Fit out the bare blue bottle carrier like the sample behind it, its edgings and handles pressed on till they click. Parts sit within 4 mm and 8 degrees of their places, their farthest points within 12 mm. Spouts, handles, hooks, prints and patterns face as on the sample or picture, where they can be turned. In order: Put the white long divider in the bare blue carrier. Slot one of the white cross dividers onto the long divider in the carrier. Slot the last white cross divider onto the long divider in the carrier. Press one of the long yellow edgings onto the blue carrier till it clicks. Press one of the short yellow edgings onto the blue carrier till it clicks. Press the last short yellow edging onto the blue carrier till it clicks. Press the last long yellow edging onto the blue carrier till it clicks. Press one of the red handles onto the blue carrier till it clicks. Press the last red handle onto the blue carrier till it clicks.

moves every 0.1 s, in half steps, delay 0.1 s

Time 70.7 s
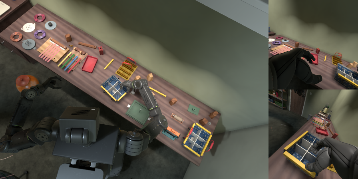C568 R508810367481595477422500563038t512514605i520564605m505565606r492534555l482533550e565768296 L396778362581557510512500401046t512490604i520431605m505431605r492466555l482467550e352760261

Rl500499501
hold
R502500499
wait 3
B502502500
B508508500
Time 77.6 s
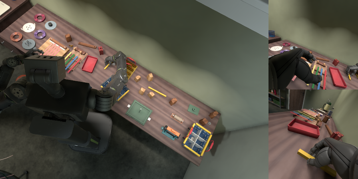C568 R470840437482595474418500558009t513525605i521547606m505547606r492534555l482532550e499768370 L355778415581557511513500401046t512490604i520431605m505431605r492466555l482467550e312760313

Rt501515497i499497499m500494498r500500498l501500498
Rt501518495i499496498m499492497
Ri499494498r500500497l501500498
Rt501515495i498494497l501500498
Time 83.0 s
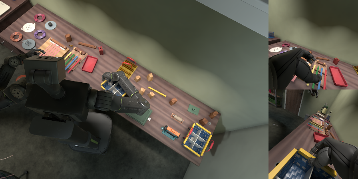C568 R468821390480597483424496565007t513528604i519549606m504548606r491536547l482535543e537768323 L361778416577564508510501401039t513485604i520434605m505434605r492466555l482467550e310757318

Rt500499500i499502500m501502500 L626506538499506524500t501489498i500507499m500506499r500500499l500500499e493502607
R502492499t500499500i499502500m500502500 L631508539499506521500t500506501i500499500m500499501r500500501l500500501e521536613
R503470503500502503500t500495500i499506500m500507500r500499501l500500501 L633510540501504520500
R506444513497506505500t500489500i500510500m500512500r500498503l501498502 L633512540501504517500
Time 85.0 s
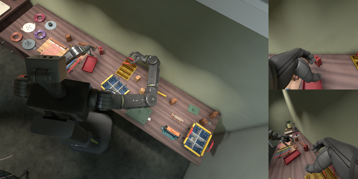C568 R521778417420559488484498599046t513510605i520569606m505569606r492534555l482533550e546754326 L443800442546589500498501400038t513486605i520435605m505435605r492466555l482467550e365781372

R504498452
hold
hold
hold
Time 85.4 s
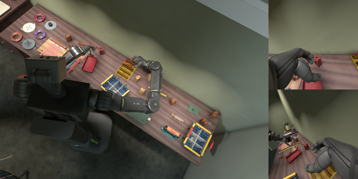C568 R522778411419557489487500599046t513510605i520569606m505569606r492534555l482533550e548751320 L443800442546589500498501400038t513486605i520435605m505435605r492466555l482467550e365781372

hold
hold
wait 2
R495498497 L496498498
hold
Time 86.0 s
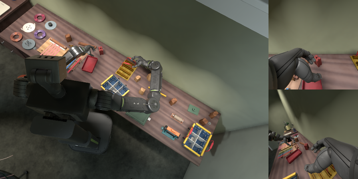C568 R522778411419557489487500599046t513510605i520569606m505569606r492534555l482533550e548751320 L443800442546589500498501400038t513486605i520435605m505435605r492466555l482467550e365781372

R495498497 L496498498
hold
hold
hold
B500498499
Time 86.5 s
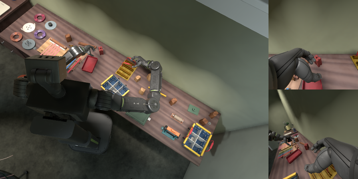C568 R522778411419557489487500599046t513510605i520569606m505569606r492534555l482533550e548751320 L443800442546589500498501400038t513486605i520435605m505435605r492466555l482467550e365781372

B498492494
B496483488
B494473481
B492464475
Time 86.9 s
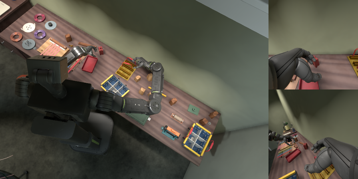C568 R530778406419557492490500599046t513510605i520569606m505569606r492534555l482533550e554751314 L451800439546589499495501400038t513486605i520435605m505435605r492466555l482467550e372781371

B490456469
B488450464
B486445460
B485441457
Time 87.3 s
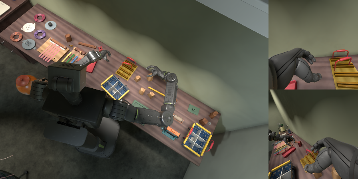C568 R559778387418557500500500600046t513510605i520569606m505569606r492534555l482533550e573751293 L484800428545589494485501401038t513486605i520435605m505435605r492466555l482467550e398781368

B484438455
B484437454
B484437454
B485438456
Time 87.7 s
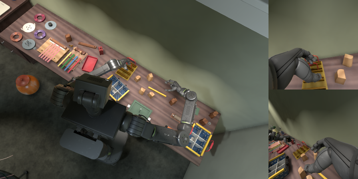C568 R593778358418557511513500599046t513510605i520569606m505569606r492534555l482533550e595751263 L525800409544589489473501404038t513486605i520435605m505435605r492466555l482467550e431781361

B486441458
B487446461
B488452465
B490458470
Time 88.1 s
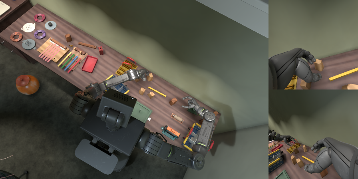C568 R620778330420557520524500597046t513510605i520569606m505569606r492534555l482533550e611751236 L558800388542589484462501407038t513486605i520435605m505435605r492466555l482467550e459781351

B492466475
B494474481
B496484488
hold
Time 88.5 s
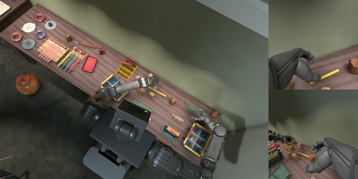C568 R632778314421557524529500596046t513510605i520569606m505569606r492534555l482533550e618751221 L573799376541589481457501410038t513486605i520435605m505435605r492466555l482467550e472781345

hold
hold
L516504500502502506500 B500499500
L539512496505502512500
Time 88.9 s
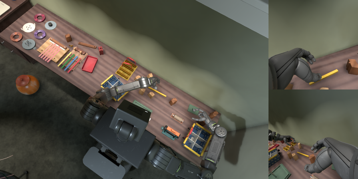C568 R631778315422557524529500596046t513510605i520569606m505569606r492534555l482533550e618751221 L573800376541589481457501410038t513486605i520435605m505435605r492466555l482467550e473780345

L560534494507504515500e562476516
L564558499507504515500e564474514
L554582502506502513500e559480503
L539596504503502510500
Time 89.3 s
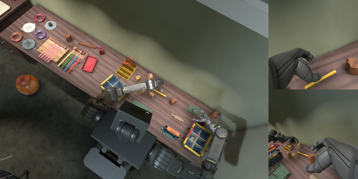C568 R633778314422557524529500596046t513510605i520569606m505569606r492534555l482533550e618751220 L584808376532593484454500411038t513486605i520435605m505435605r492466555l482467550e484777346

L525598502504502507500
L516594500504502505500
L509578498503500503500
L503562497503500503500
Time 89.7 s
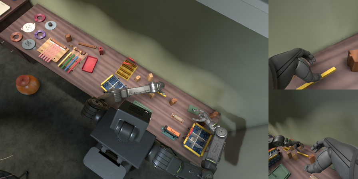C568 R632778314422557524529500596046t513510605i520569606m505569606r492534555l482533550e618751220 L588824376528595485453500411038t513486605i520435605m505435605r492466555l482467550e490777343

L499536498
L496516498
hold
hold
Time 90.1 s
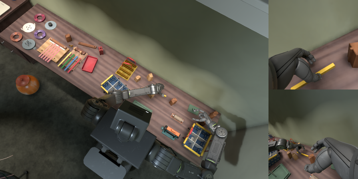C568 R632778314422557524529500596046t513510605i520569606m505569606r492534555l482533550e618751220 L588829376528595486453500411038t513486605i520435605m505435605r492466555l482467550e492777341

L497500500
hold
hold
L497498500
L499510498t500494500i500505500m500505500
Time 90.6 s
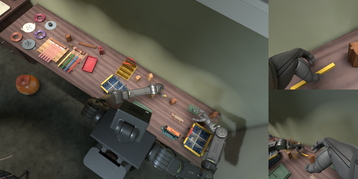C568 R632778314422557524529500596046t513510605i520569606m505569606r492534555l482533550e618751220 L588829376528595486453500411038t513486605i520435605m505435605r492466555l482467550e492777341

L499534498
L500554497t500494500m500505500
L500556497t500495500i500505500m500505500
L499542498t500495500m500505500
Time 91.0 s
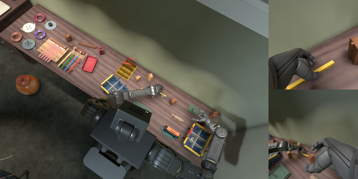C568 R632778314422557524529500596046t513510605i520569606m505569606r492534555l482533550e618751220 L588837376528595486453500411026t513480605i520441605m505441605r492466555l482467550e494777339

L497524500t500495500i500505500m500505500
Lt500495500i500505500m500505500
Lt499495500i500505500m500505500
Lt499495500i500505500m500505500
